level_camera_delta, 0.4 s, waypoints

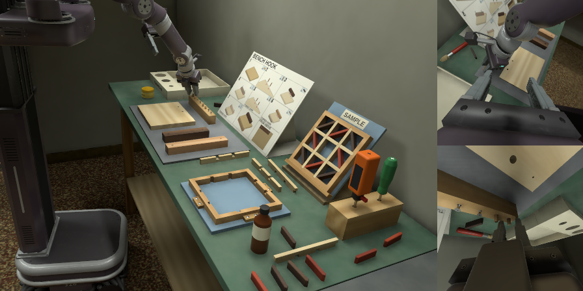R -77 569 1621, 19 85 49, -93 0 36, 23. L -205 393 1615, 46 74 -49, -72 -1 -69, 75. Base. Camera 637, 3 45 89, 100 -6 0

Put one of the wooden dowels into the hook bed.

R501503500499500500477 L501501501 B500501500
